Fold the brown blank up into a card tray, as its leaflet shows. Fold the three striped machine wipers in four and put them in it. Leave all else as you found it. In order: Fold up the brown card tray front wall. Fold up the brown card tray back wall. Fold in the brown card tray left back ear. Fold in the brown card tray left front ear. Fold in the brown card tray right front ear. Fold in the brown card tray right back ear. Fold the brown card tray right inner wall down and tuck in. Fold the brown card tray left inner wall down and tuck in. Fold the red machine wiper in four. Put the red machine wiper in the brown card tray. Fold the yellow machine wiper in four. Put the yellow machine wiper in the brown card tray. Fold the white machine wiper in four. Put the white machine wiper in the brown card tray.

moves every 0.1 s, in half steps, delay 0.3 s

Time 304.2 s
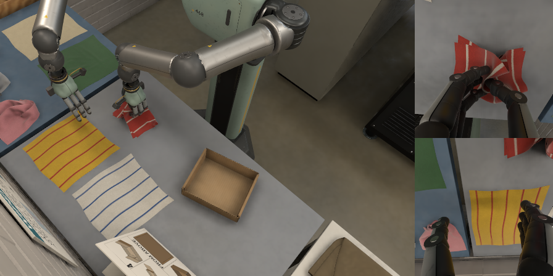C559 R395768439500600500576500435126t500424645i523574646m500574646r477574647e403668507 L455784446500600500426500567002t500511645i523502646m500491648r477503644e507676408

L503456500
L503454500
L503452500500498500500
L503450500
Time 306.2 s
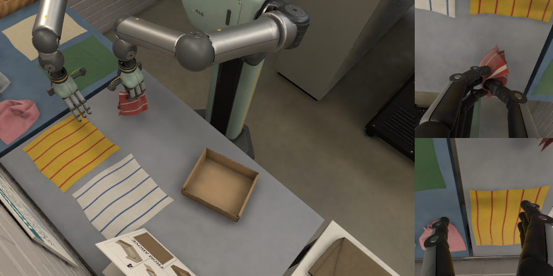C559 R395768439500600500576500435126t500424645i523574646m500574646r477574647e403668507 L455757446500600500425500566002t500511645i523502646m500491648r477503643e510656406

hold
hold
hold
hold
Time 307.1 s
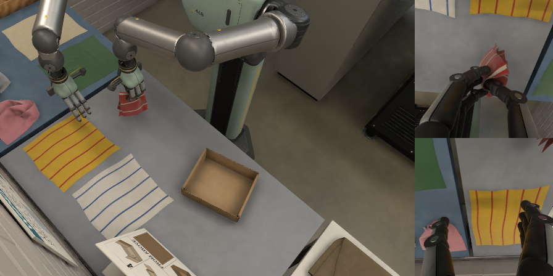C559 R395768439500600500576500435126t500424645i523574646m500574646r477574647e403668507 L455757446500600500425500566002t500511645i523502646m500491648r477503643e510656406

L516496485501468502500e513494484
L518494484500468500500e511484491
L516494485500466500500e509486493
L519496485500466500500e512500486
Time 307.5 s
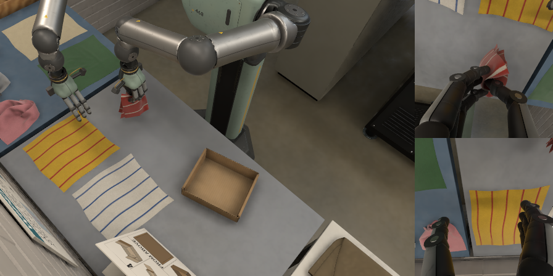C559 R395768439500600500576500435126t500424645i523574646m500574646r477574647e403668507 L457756444500600501416500554002t500511645i523502646m500491648r477503643e512657403

L518496484500466500500
L519496482500466500500
L518496484500466500500e511494489
L518496484500464500500e513486490
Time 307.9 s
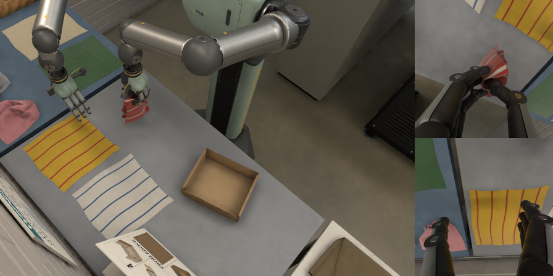C559 R395768439500600500576500435126t500424645i523574646m500574646r477574647e403668507 L460756440500600501405500532002t500511645i523502646m500491648r477503643e515654400

L518496484500464500500e513490490
L519496482500464500500
L519498482500464500500
L518498481500464500500t500485493
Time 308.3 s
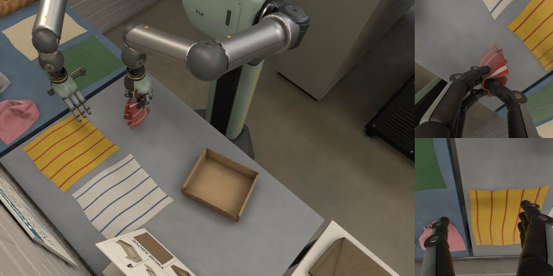C559 R395768439500600500576500435126t500424645i523574646m500574646r477574647e403668507 L463755436500600501400500506002t500510645i523502646m500491648r477503643e518653397

L518498481500464500500e514498486
L518498481498462501500e512484493
L518498481498462501500e512488493
L518498481500462500500
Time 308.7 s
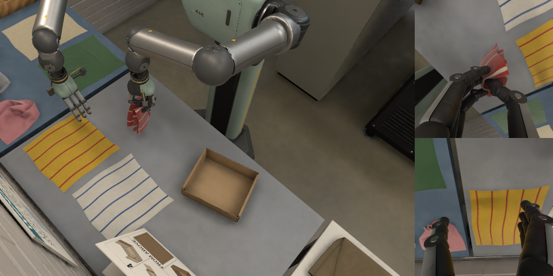C559 R395768439500600500576500435126t500424645i523574646m500574646r477574647e403668507 L466755432500600501402500479002t500510645i523502646m500491648r477503643e522654393

L518498481500462500500
L517500479500462500500
L517500479500464500500
L516500482500464500500
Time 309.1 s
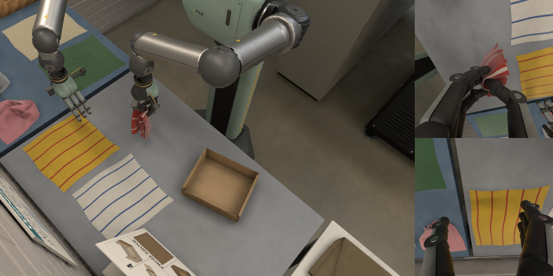C559 R395768439500600500576500435126t500424645i523574646m500574646r477574647e403668507 L470755428500600500412500452002t500510645i523502646m500490648r477503643e526652390

L516498482500462500500
L517498479500460500500e515486493
L517500476500462500500e517484492
L517500479500462500500e517494489
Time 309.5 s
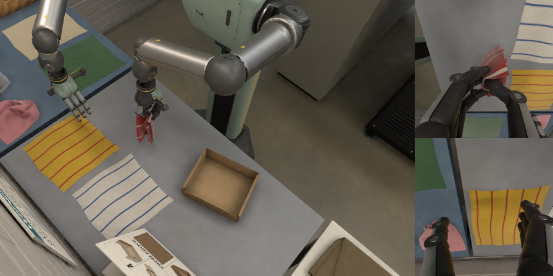C559 R395768439500600500576500435126t500424645i523574646m500574646r477574647e403668507 L473755424500600500429500430002t500510645i523502646m500490648r477503643e529654386

L518500481500462500500
L518500478498462501500
L518500478500462500500
L518500478500462500500
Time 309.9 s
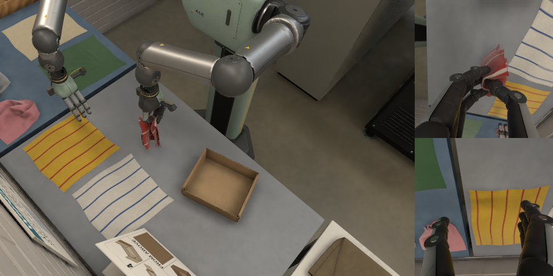C559 R395768439500600500576500435126t500424645i523574646m500574646r477574647e403668507 L476755419500600500452500412002t500510644i523502646m500490648r477503643e533652384

L520500480501462502500
L521500478498462501500
L521500478500464500500
L520500480500464500500e519490492
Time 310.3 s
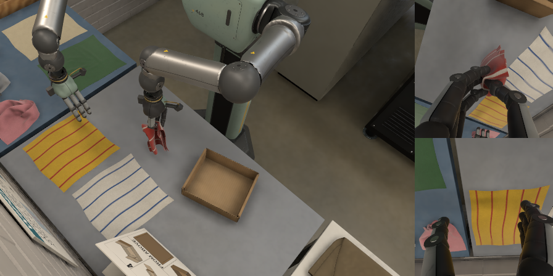C559 R395768439500600500576500435126t500424645i523574646m500574646r477574647e403668507 L479756415501600500476500403002t500510644i523502646m500490648r477503643e538654381

L521502478500464500500e518478496
L521500478500464500500
L522500480500466500500
L522502480500466500500
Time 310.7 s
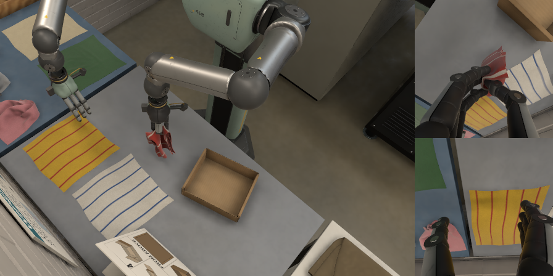C559 R395768439500600500576500435126t500424645i523574646m500574646r477574647e403668507 L483756410500600500508500400001t500509644i523503645m500490648r477503643e543654378

L523504477500466500500m500514495
L523502477500466500500
L522502480498466501500
L522502480498466501500
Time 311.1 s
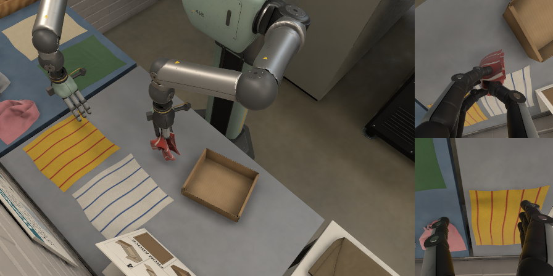C559 R395768439500600500576500435126t500424645i523574646m500574646r477574647e403668507 L487757405500600500534500406000t500508644i523507643m500490648r477503643e548654376

L524502479500466500500r500501500
L522502480500468500500e524502491
L522504480500468500500e524502491
L522504480500468500500t500488494m500515494
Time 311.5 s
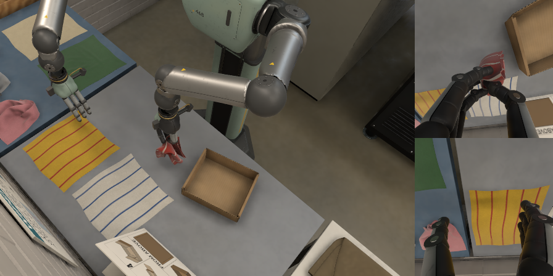C559 R396768439500600500576500435126t500424645i523574646m500574646r477574647e403668507 L491757400500600500557500418000t500507644i523507643m500490649r477503643e554656373

L521502481500470500500
L514500489500482500500
hold
hold
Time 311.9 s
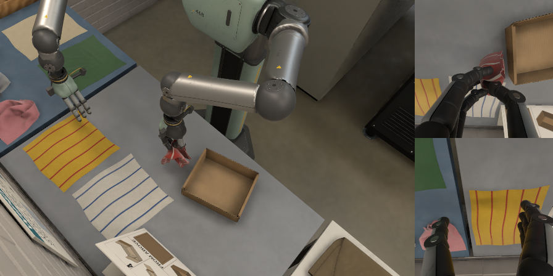C559 R396768439500600500576500435126t500424645i523574646m500574646r477574647e403668507 L496758395500600500575500434000t500507644i523507643m500490649r477504643e559657372

hold
hold
hold
hold
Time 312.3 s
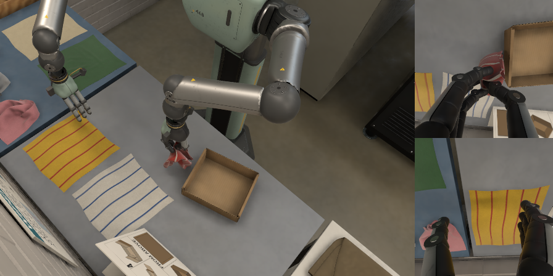C559 R396768439500600500576500435126t500424645i523574646m500574646r477574647e403668507 L497759394500600500580500440000t500507644i523507643m500489649r477504643e561658371

Li500498500r500498500
Li500496500r500496500
hold
Li500496500r500495501
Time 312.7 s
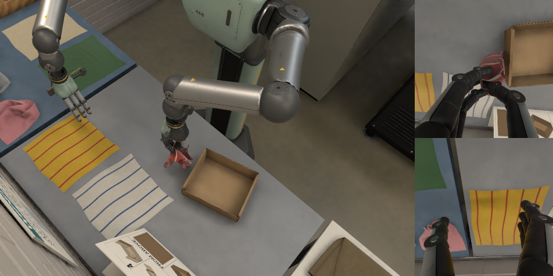C559 R396768439500600500576500435126t500424645i523574646m500574646r477574647e403668507 L497759394500600500580500440000t500507644i523507643m500489649r477504643e561658371

Li500495501r500494502
Li500495501r500494502
Li500494501r500494502
Li500494501r500494501
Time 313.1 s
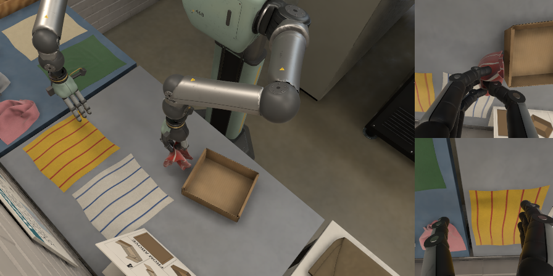C559 R396768439500600500576500435126t500424645i523574646m500574646r477574647e403668507 L497759394500600500580500440000t500507644i523504643m500489649r477500643e561658371

Li500494502r500494501
Li500493502r500494501
Li500493502
Li500493502
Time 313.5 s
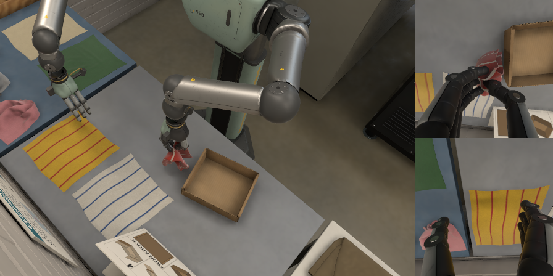C559 R396768439500600500576500435126t500424645i523574646m500574646r477574647e403668507 L497759394500600500580500440000t500507644i523499643m500489649r477493646e561658371

Li500493502
hold
hold
hold
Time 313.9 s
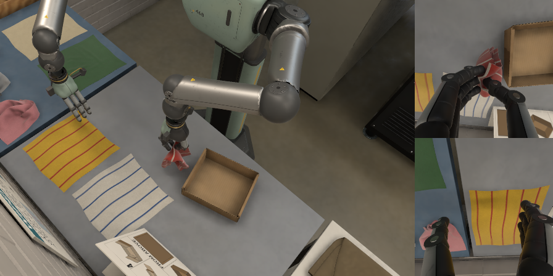C559 R396768439500600500576500435126t500424645i523574646m500574646r477574647e403668507 L497759394500600500580500440000t500507644i523492645m500489649r477488646e561658371

hold
hold
hold
hold
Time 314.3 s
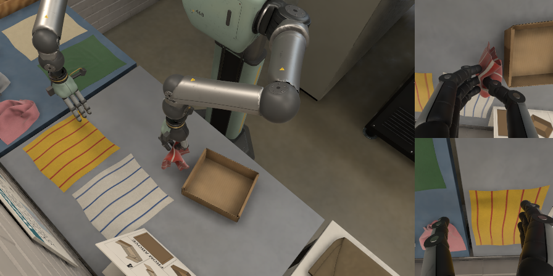C559 R396768439500600500576500435126t500424645i523574646m500574646r477574647e403668507 L497759394500600500580500440000t500507644i523487647m500489649r477488646e561658371

hold
hold
hold
hold
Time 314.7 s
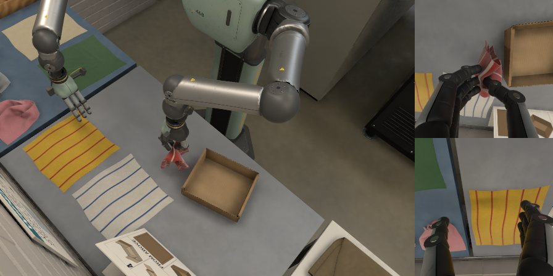C559 R396768439500600500576500435126t500424645i523574646m500574646r477574647e403668507 L497759394500600500580500440000t500507644i523487647m500489649r477488646e561658371

hold
hold
hold
hold
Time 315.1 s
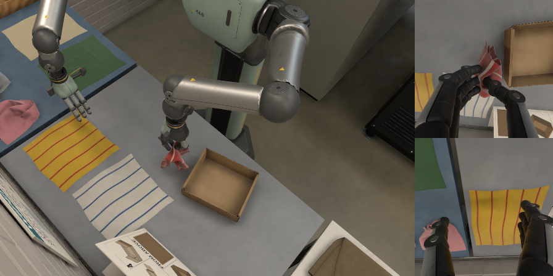C559 R396768439500600500576500435126t500424645i523574646m500574646r477574647e403668507 L497759394500600500580500440000t500507644i523487647m500489649r477488646e561658371

hold
L497502490
L493506478498502501500
L491510472
L493510472500502500500
L499508476500502500500
L501508476
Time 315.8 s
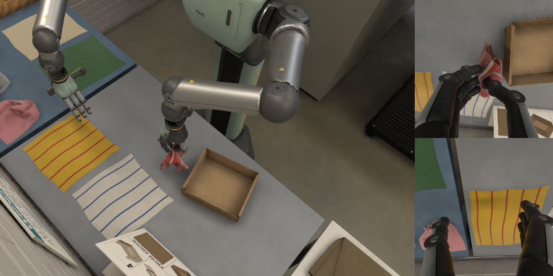C559 R396768439500600500576500435126t500424645i523574646m500574646r477574647e403668507 L496759391500600500580500440000t500507644i523487647m500489649r477488646e561658371

L507508479498502501500
L509508483
L514510486500502500500
L521510491
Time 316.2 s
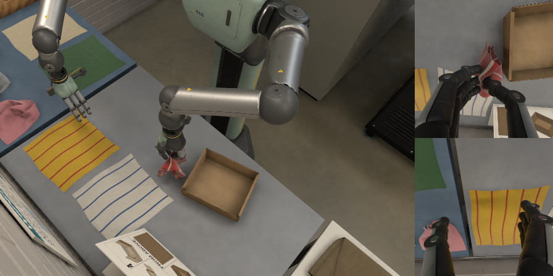C559 R396768439500600500576500435126t500424645i523574646m500574646r477574647e403668507 L495762386500600500579500439000t500507644i523487647m500489649r477488646e561659371

L529510498
L534508501
L537504504e525498496
L536502510500498500500e525498496
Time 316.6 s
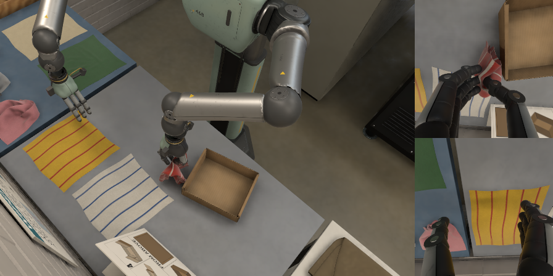C559 R396768439500600500576500435126t500424645i523574646m500574646r477574647e403668507 L498764382500600500578500438000t500507644i523487647m500489649r477488646e564661370

L535500516500494500500e523498497
L535498518500494500500
L534498517500494500500
L531498514500494500500
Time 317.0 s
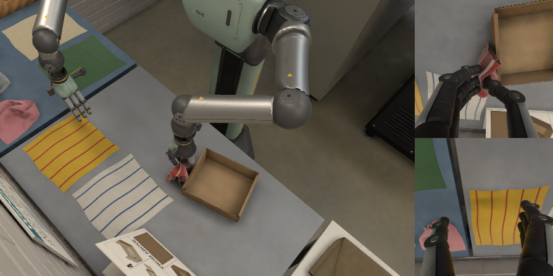C559 R396767439500600500576500435126t500424645i523574646m500574646r477574647e403668507 L505765383500600500578500438000t500507644i523487647m500489649r477488646e570661369

L530500509500492500500
L530500502500492500500
L531500494500490500500
L531500488500488500500
